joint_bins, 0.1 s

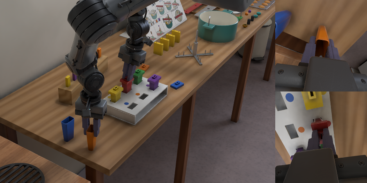R joints 67 1 -112 91 -63 -31 90, 334 63 117, 13 8 -99, 99 -5 13, 12. L joints 60 69 -113 106 -42 -23 44, 288 387 74, 0 0 -100, -97 -25 0, 25. Torso joints 745. Base. Camera -379 1350 969, 39 -75 -53, -88 -48 4

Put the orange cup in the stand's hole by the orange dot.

128 126 129 124 125 132 127 0 128 128 128 128 128 128 128 62 128 128 128 128
